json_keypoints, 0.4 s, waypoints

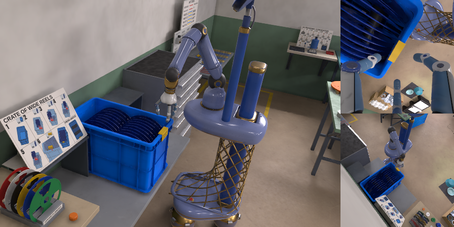R 249 347 466, 5 -2 -100, -100 0 -5, 81, tips 0 -48 147, 42 24 147, -42 24 147. Base. Camera -246 1785 1293, 28 -84 -47, -93 -36 10
{"arm": {"points": [243.0, 349.9, 586.3, 299.4, 347.6, 468.9, 198.6, 347.3, 463.9], "thumb": [0.0, -48.4, 146.9], "index": [42.2, 24.1, 147.0], "middle": [-42.1, 23.9, 146.6]}, "base": [0.0, 0.0, 0.000]}

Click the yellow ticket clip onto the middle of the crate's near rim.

{"done": true}
